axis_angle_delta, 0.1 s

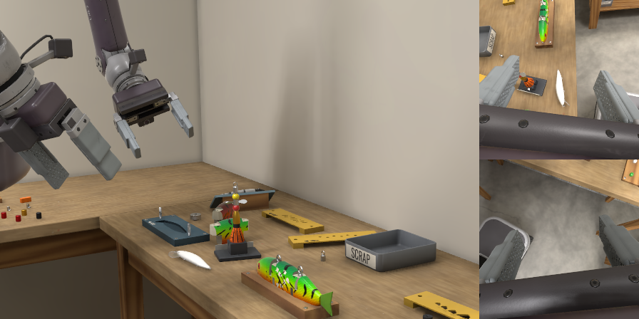R 216 -328 254, 56 21 -80, 60 -77 22, 94. L 380 63 227, 27 -74 -61, -95 -12 -28, 94. Base. Camera 174 -1319 446, 24 95 -18, 97 -25 -3

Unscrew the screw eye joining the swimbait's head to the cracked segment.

right position: 0.0 0.1 0.0
left position: 0.1 0.0 -0.1
